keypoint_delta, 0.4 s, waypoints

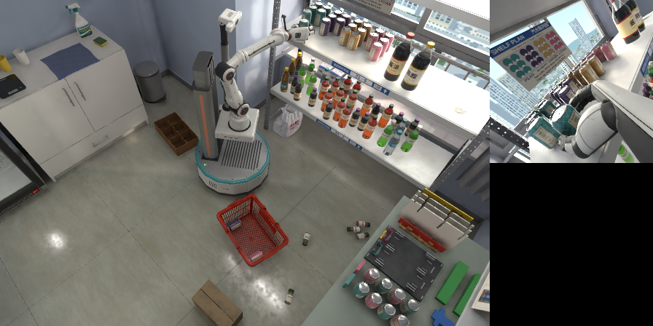R 407 1174 2013, 26 27 93, 96 0 -27, 59, tips 21 25 176, 33 105 178, 9 106 178, -14 59 80, -31 59 73. Base. Camera 2333, 0 81 59, 100 -1 0

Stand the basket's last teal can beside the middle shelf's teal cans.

R500499510528499496498498497t503530494i499486498m499483495r500502499l500500499 B500500500
